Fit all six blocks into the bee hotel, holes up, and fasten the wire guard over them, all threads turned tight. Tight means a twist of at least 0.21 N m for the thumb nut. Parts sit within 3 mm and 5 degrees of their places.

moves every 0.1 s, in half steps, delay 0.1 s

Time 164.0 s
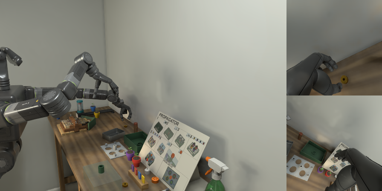C514 R448584575500600500593500537096t515488623i521606624m504606625r487607622l472604602e408572497 L465661698500600500422500437040t515481624i524426626m506425626r490460566l478461560e367603673

hold
hold
L496498500
hold
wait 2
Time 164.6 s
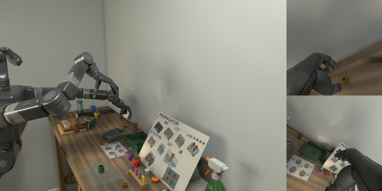C514 R448584575500600500593500537096t515488623i521606624m504606625r487607622l472604602e408572497 L464661698500600500422500437040t515481624i524426626m506425626r490460566l478461560e367603674

L496510498
L496524498
L495538497
L496542498
L496542498
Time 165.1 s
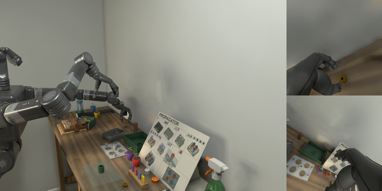C514 R448584575500600500593500537096t515488623i521606624m504606625r487607622l472604602e408572497 L464666698500600500422500437040t515481624i524426626m506425626r490460566l478461560e367606673

L498538499t500496500i499504500m500503500
L496528500t500494500i499506500m500505500
L496518498t500494500i500506500m500505500
L496508498t500495500i500506500m500506500
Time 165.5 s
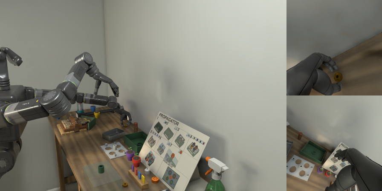C514 R448584575500600500593500537096t515488623i521606624m504606625r487607622l472604602e408572497 L464674698500600500422500437032t515477625i523430626m506429626r490460566l478461560e368610670

Lt500496500i500506500m500506500
Lt500496500i500506500m500506500
Lt500498500m500506500
Lt500500499i500501500m500506500
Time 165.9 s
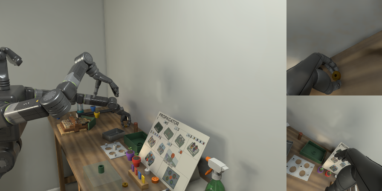C514 R448584575500600500593500537096t515488623i521606624m504606625r487607622l472604602e408572497 L464675698500600500422500437022t515473625i524436626m506436626r490460566l478461560e368611669

Lt500494499i499504499m500502499
Lt501487497i499507498m500503498r500499498l501499498
Lt501484496m500503497r500500497
Li499507498m500505498r500500497l501500497
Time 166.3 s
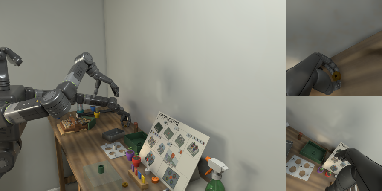C514 R448584575500600500593500537096t515488623i521606624m504606625r487607622l472604602e408572497 L464675698500600500422500437020t515473625i524437626m506437626r490460565l479461559e368611669

L496486498i499508497m500507497r500500497l501500497
L496464498i499509497r500500497
L486430501501496498500t502486496r500500497l500500498
L467402503500490500500r500500497l500500498e461442565
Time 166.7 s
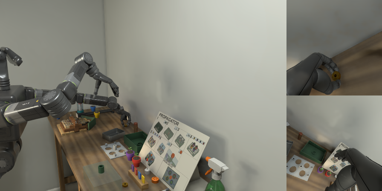C514 R448584575500600500593500537096t515488623i521606624m504606625r487607622l472604602e408572497 L464671698500600500423500437020t515472624i525438626m506437625r490460561l479460555e367608673

L435394511500482500500t502485496l500500498
L405410513500474500500t502483495i498509497m500508497r500499497l500499498
L380432517500466500500t502482495i498510497m500509497l500499498
L367454520499458502500
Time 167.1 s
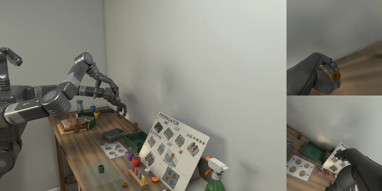C514 R448584575500600500593500537096t515488623i521606624m504606625r487607622l472604602e408572497 L454655700501600501429501429019t515472624i525438625m506437625r490460558l479460553e357599686

L362470521499454502500r500499499l500499499e411478561
L358482519499450502500t503481495e411484552
L358488519499450502500e414490542
L358490519499448502500m499509496r499499499e415496536
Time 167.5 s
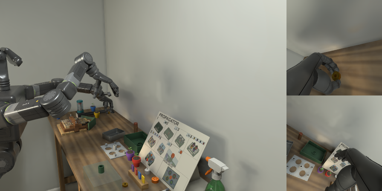C514 R448584575500600500593500537096t515488623i521606624m504606625r487607622l472604602e408572498 L425648704501600501457501410019t515472624i525438626m507437626r490459557l478459551e334594701

L358490519499448502500e416498530
L355494520499446502500e416500525
L358490519499448502500
L358492519499450502500
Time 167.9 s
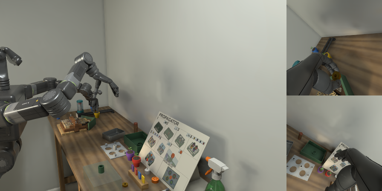C514 R448583575500600500593500538096t515488623i521606624m504606625r487607622l472604602e408572497 L398647709501600501490501401019t515472625i525438626m506437625r490458556l478459551e317594707

L358492519499452502500
L357492521499456502500
L361496518499460502500
L376506515499468502500
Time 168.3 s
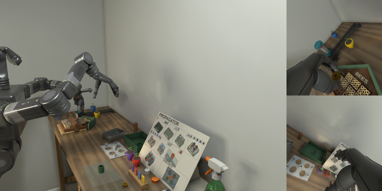C514 R448584575500600500593500537096t515488623i521606624m504606625r487607622l472604602e408572497 L371646713501600501520500402019t515472625i525438626m506437625r490458556l478459551e297594708

L406518511499476502500
L444528506
L477526501499494502500
L494516499
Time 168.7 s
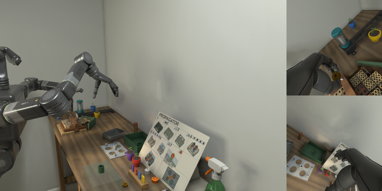C514 R448583575500600500593500537096t515488623i521606624m504606625r487607622l472604602e408572497 L355649715501600500533500406019t515472625i525438626m506437625r490458556l478459551e287594707

hold
hold
hold
hold
hold
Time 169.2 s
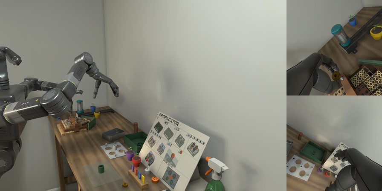C514 R448584575500600500593500537096t515488623i521606624m504606625r487607622l472604602e408572497 L354651715500600500534500406019t515472625i525438626m506437625r490458556l478459551e287594707

hold
L502496496
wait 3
L499500497
L501502498
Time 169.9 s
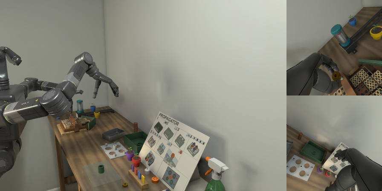C514 R448584575500600500593500537096t515488623i521606624m504606625r487607622l472604602e408572497 L354651715500600500534500406019t515472625i525438626m506437625r490458556l478459551e287594707

L501504498
L501504498
L499506497t504481494r500499500
L499506497
